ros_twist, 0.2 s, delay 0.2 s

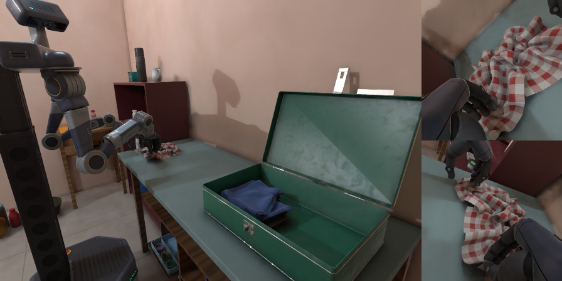R 421 -63 58, 1 2 -100, 56 83 2, 0, tips 14 43 122, 18 56 125, 4 54 124, -13 49 122, -28 52 109. L 405 145 35, 9 -1 -100, -99 13 -9, 39, tips 15 -20 124, 21 -74 125, 4 -74 125, -13 -74 121, -28 -76 110. Base. Camera 42 -1211 450, 54 79 -28, 82 -57 -3

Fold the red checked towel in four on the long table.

right_twist: {linear: {x: 0.000, y: 0.000, z: 0.000}, angular: {x: 0.00, y: 0.00, z: 0.00}}
right_gripper: {position: 0.000}
right_thumb: {thumb_x: 0.000, thumb_y: 0.000, thumb_z: 0.000}
right_index: {index_x: 0.000, index_y: 0.000, index_z: 0.000}
right_middle: {middle_x: 0.000, middle_y: 0.000, middle_z: 0.000}
right_ring: {ring_x: 0.000, ring_y: 0.000, ring_z: 0.000}
right_little: {little_x: 0.000, little_y: 0.000, little_z: 0.000}
left_twist: {linear: {x: 0.002, y: -0.002, z: -0.031}, angular: {x: 0.00, y: 0.00, z: 0.00}}
left_gripper: {position: 0.040}
left_thumb: {thumb_x: 0.000, thumb_y: 0.000, thumb_z: 0.000}
left_index: {index_x: 0.000, index_y: 0.000, index_z: 0.000}
left_middle: {middle_x: 0.000, middle_y: 0.000, middle_z: 0.000}
left_ring: {ring_x: 0.000, ring_y: 0.000, ring_z: 0.000}
left_little: {little_x: 0.000, little_y: 0.000, little_z: 0.000}
cmd_vel: {linear: {x: 0.000, y: 0.000}, angular: {z: 0.00}}
